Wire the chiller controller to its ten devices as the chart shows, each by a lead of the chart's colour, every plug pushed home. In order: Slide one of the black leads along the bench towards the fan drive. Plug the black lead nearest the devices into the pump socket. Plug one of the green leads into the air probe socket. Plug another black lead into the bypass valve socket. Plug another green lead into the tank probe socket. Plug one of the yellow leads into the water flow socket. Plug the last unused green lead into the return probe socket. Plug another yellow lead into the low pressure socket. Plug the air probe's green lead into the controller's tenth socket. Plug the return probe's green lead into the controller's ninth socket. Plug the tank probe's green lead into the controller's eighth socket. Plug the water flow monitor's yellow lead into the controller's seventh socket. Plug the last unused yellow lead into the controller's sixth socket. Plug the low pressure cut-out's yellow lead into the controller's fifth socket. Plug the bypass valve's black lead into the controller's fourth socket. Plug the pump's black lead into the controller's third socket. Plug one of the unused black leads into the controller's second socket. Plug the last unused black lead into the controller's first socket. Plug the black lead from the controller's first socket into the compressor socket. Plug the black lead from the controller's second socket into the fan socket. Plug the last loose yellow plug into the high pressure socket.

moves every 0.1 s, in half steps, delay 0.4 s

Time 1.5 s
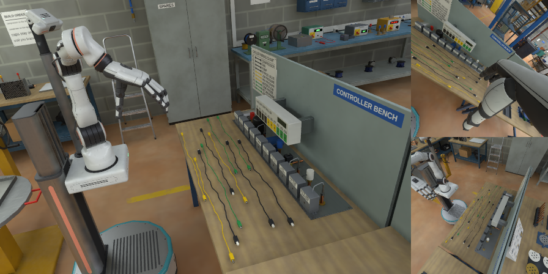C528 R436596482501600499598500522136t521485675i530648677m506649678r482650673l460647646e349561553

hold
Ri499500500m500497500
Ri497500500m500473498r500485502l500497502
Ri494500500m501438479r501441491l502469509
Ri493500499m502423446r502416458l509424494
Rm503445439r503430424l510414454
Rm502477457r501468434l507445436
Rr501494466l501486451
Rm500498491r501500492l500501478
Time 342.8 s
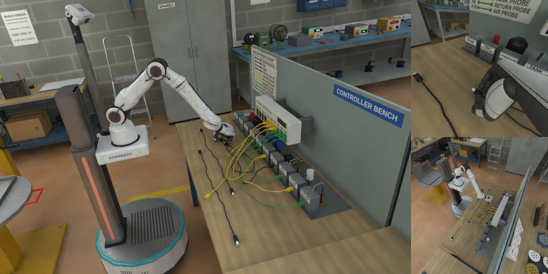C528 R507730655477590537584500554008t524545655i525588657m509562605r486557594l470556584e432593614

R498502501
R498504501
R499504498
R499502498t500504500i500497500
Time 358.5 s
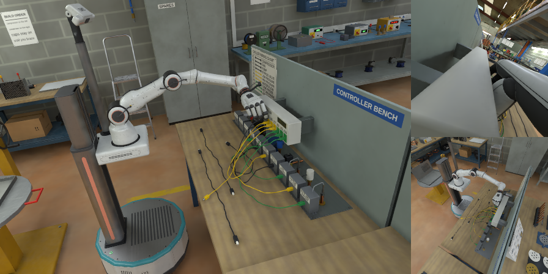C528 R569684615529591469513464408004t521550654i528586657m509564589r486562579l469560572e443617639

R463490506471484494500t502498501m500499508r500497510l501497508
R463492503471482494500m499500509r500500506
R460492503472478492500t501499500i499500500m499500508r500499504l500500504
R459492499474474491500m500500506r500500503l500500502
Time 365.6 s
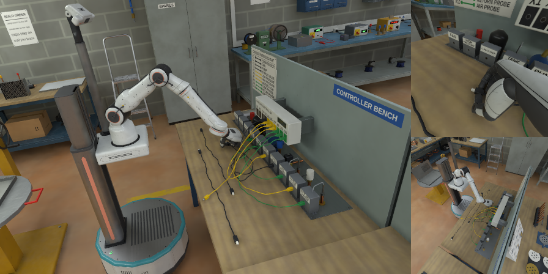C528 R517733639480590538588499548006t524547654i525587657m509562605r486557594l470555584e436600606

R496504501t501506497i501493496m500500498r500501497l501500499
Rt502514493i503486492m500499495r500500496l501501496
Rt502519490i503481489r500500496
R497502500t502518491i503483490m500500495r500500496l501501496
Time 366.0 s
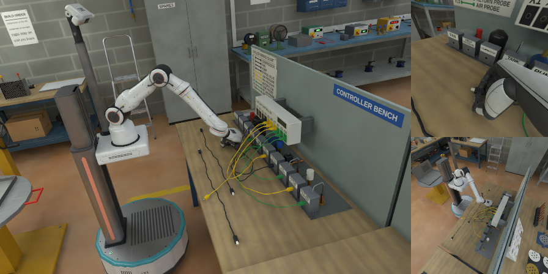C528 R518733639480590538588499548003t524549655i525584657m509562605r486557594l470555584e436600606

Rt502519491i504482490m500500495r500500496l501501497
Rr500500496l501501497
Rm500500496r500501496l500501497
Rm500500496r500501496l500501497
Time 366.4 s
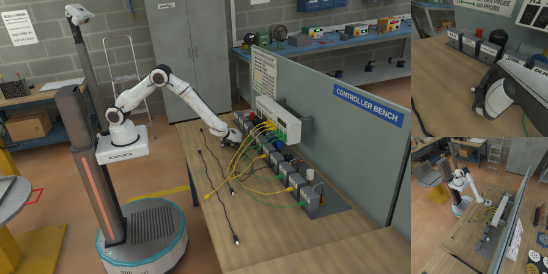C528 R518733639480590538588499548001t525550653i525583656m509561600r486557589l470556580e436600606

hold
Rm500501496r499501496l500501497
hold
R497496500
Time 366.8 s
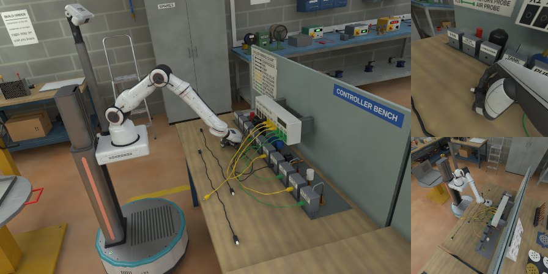C528 R518733639480590538588500548000t525551653i529583656m509562594r486558584l470558576e436600606

R497490500t502518492m500502498r500502498l500501499
R497482500t502516493i500483491
R499468498504504499500t502512495i499487493m500501498r500502498l500501498
R497456497509510498500t502508497i499491496m500501498r499502498
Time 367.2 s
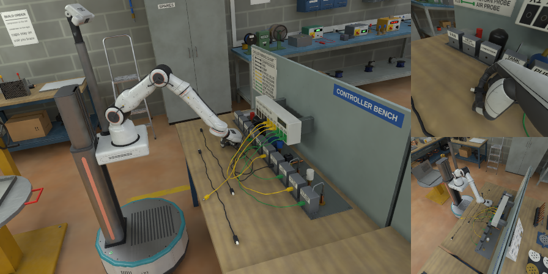C528 R518733639480590538588500548000t525551653i529583656m509563591r486558581l469559573e436600606

R498454494514514495500t502508497i502492496m500500499
R496458493518518493500i502491496r499501500
R496462493521524490500t502511495i502489494m500499501l501499501
R496464493522528489500t502513494i502487493
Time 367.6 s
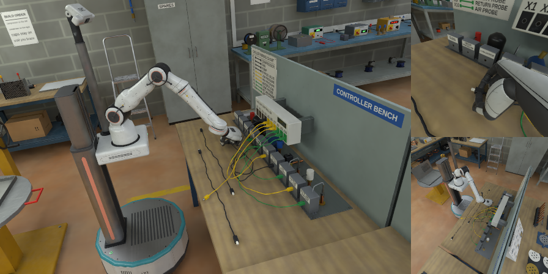C528 R518727639482589542589497545002t525550654i525583656m509564588r486560579l469560571e433596606

R495466491521528490500t502515493i502485492
R496464493519528489500t502517492i503483491
R495464494515530487500t503519491i504482490
R493464495512530487500
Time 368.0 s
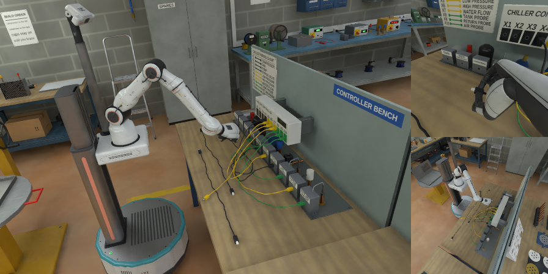C528 R518718638497583555595485528002t525550654i525583656m509564588r485561579l469560572e428591604

R495462497508532485500
R496460498505532485500i501481489
R496460498502530485500
R495458497498530483500
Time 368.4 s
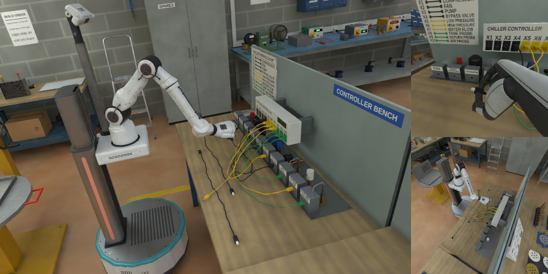C528 R518710637518576563597474504001t525551654i528583657m509564588r485561579l469559572e423585604

R497460497495530483500
R499460498494530484500
R500460497490530485500
R502460496488530486500
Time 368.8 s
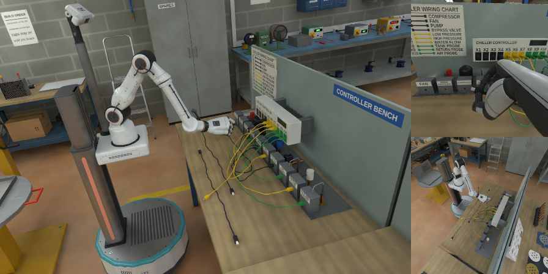C528 R519700636541571557591463481001t525551654i525583657m509564588r485561579l469559572e416578609

R503462495488530486500
R506464492487528488500
R508464491486530491500
R512464489486532491500
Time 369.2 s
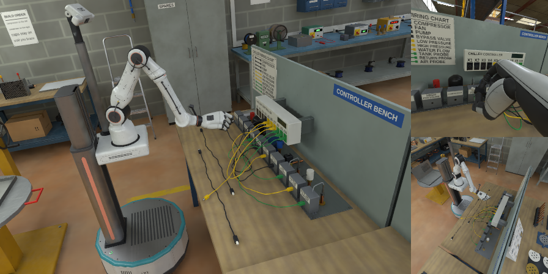C528 R520693634558569543581453466001t525551654i525583656m509564588r485561579l469559572e411575615

R516470488488534492500
R521476484488534495500
R524482485490536498500
R528486486492536499500
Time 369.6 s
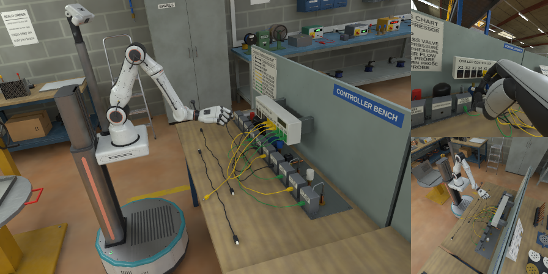C528 R523684630572567520567442453001t525551654i526583656m509564588r485561579l469559572e405571623

R532492491494536502500
R533496492495536504500
R533500492500536506500
R533502492502536506500
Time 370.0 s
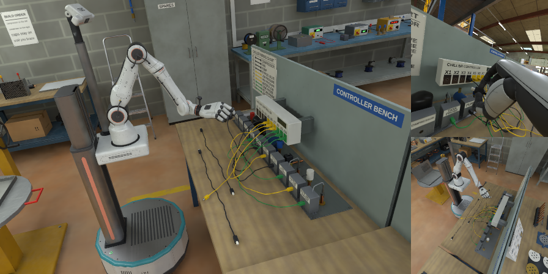C528 R528680625575566496552438441001t525551654i526583656m509564588r485561579l469559572e407573630

R533502495505536506500
R533504495509536508500
R532506494512534508500
R532506491515532508500
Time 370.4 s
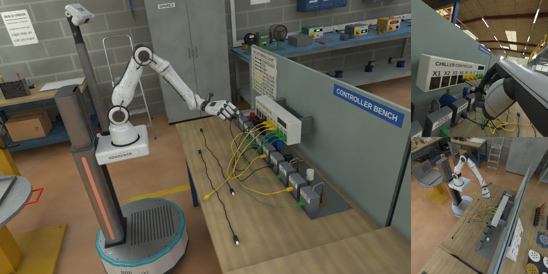C528 R535680622569569477537440429001t525551654i526583656m509564588r485561579l469559572e413578636

R532506491518528508500
R529504491519526507500
R523502493518522505500
R517502495515516505500
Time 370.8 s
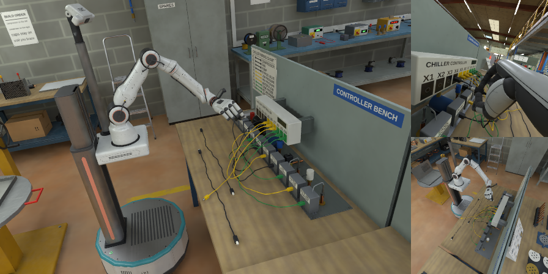C528 R541682620557575468520449417001t525551654i526583656m509564588r485561579l469559572e420585640

R512502495511512504500
R507498496507508502500
R503498497
R500498497
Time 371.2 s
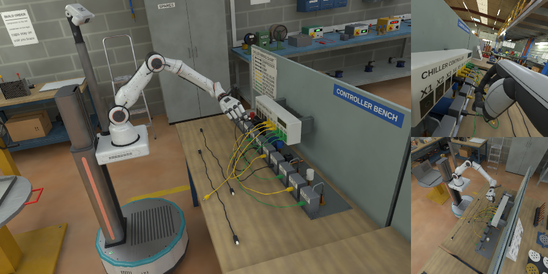C528 R546684619548582469508461408001t525551654i526583656m509564588r485561579l469559572e426590640

Rt501515493i503485492
Rt500511495i502489494m500501499r500501498l500501499
Rt500508496i501492496r500501499
hold
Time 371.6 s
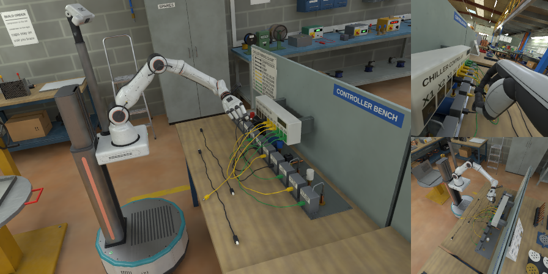C528 R547684619546584470505464407001t525551654i526583656m509564588r485561579l469559572e427591640

R497498497m500500501l501499501
R499498496
hold
hold
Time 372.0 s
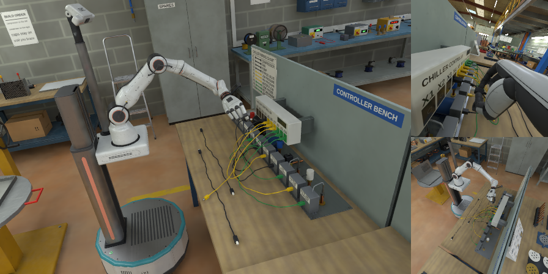C528 R547684619546584470505464407002t525550654i525583657m509565588r485562578l468561571e427591640

hold
R506498500500496500500
R517498504501492502500
R533498508500486503500
R545500512498482501500t501509496i502491495r500500501
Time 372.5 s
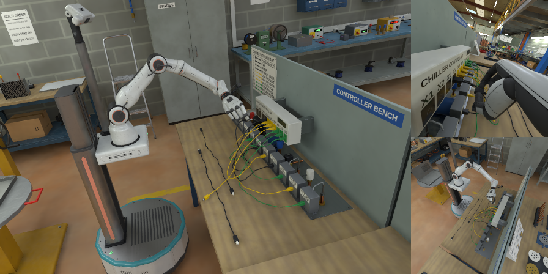C528 R547684618546584470505464407002t525550654i525583657m509565589r485562579l468560572e427591640

R545500512500484500500t501511495i502489494
R535500509500488500500t502513494i503487493
R528496508t502515493i503485492
R524498506502496499500t502517492i503483491
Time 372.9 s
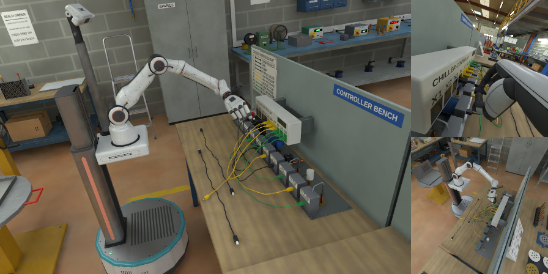C528 R554685620547584474514464408002t525550654i525583656m509565589r485562579l468560572e429593639

R520498504t502516492i503484491r500500499
R513498502t501513494i502487493
R507498502t501512494
R503498500t501508497i501492496m500500499l500500499
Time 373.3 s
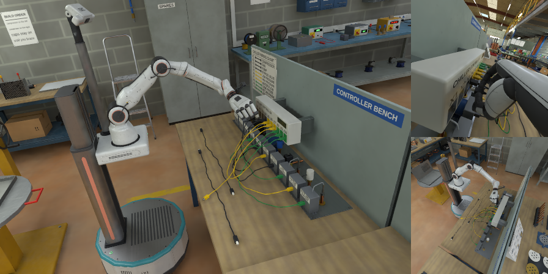C528 R562685622548585477519464409002t525550654i526583656m509565589r486562580l469559572e432597639

R504496499
R504498499500502500500l501500500
R503498500500504500500m500500501
R504498502t501509496i501491495
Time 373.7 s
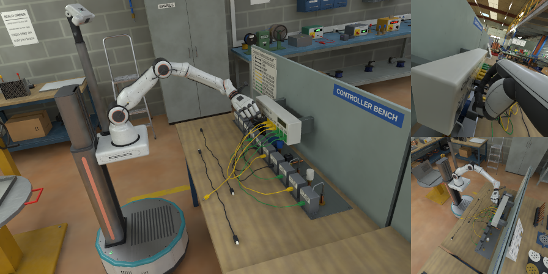C528 R564685623548585477520464409002t525550654i525583656m509565589r486561579l469559572e433598640

Rt502511495i502489494
Rt502513494i502487493
Rt503515493i503485492
Rt503517492i503483491
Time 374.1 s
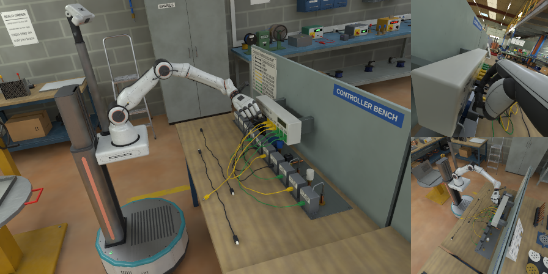C528 R565685623548585476518464408002t524550654i526583656m509565589r486561579l469559571e434600640

R500498500502502499500t504519491i504481490
R501498502502504499500
R505498503500506500500i503481489
R508498506498508501500
R508500506500510500500
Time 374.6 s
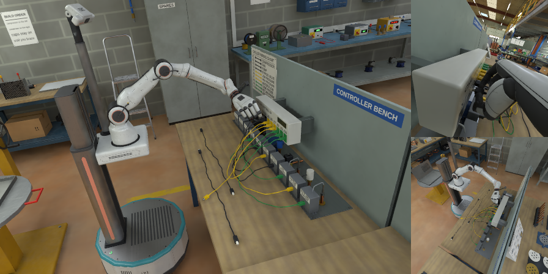C528 R565685623548584476518464408002t524551654i525583656m509565589r486561579l469559571e434600640

R510500505
R514498504500502500500
R515498505
R515498505
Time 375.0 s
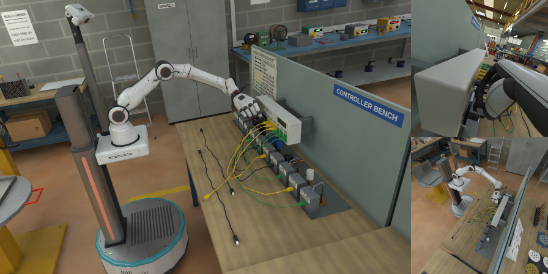C528 R566685624547584474513464408002t523551654i525583657m509565589r486561579l469559571e436604642

R511498504
hold
hold
R503498500500500500500
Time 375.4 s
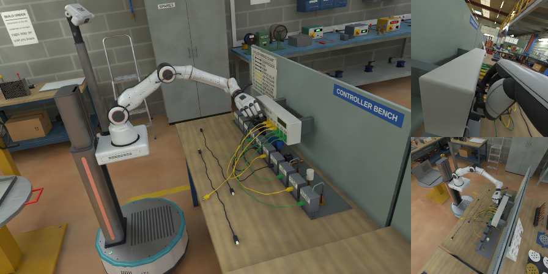C528 R567685624546584473511464407002t522551654i525583657m509565589r486561579l469559571e437607642

R497498500t504514494i503485492
R497498500t501505498i501495498
Rt500499500i500501500
hold
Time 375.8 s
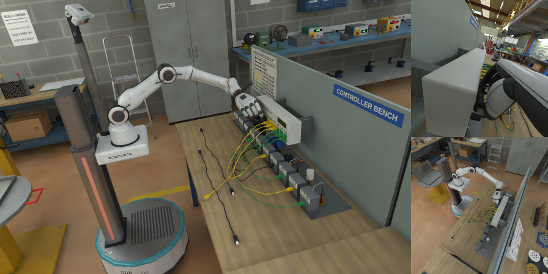C528 R568685624546584473511464407002t521551654i525583657m509565589r486561579l469559571e438607642

Rt500499500i500501500
hold
R497498500
R493490501
R486482502
R480472504i500500499
